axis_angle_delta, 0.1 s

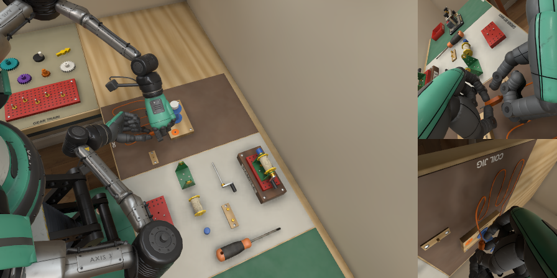R 388 73 66, 88 -30 -37, 12 89 -44, 12, tips 15 28 124, 15 65 125, 6 44 74, -10 40 65, -21 39 59. L 422 67 53, -1 0 -100, 6 100 0, 1, tips 18 -35 106, 19 -56 108, 6 -45 63, -10 -42 56, -22 -42 51. Base. Camera 331 -373 785, 27 42 -87, 89 -45 6

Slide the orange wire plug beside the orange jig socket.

right position: 0.6 -0.2 -0.2; rotation: -0.72 -0.67 -0.20 0.1; gripper: 0.7; thumb: 0.0 -0.1 0.0; index: 0.0 0.2 0.0; middle: 0.0 -0.1 0.0; ring: 0.0 0.0 0.0; little: 0.0 0.0 0.0
left position: 0.0 0.0 0.0; gripper: 0.0; thumb: 0.0 -0.6 -0.3; index: 0.1 0.7 -0.4; middle: 0.0 0.0 0.0; ring: 0.0 0.0 0.1; little: 0.0 0.0 0.0
base: 0.0 0.0 0.0
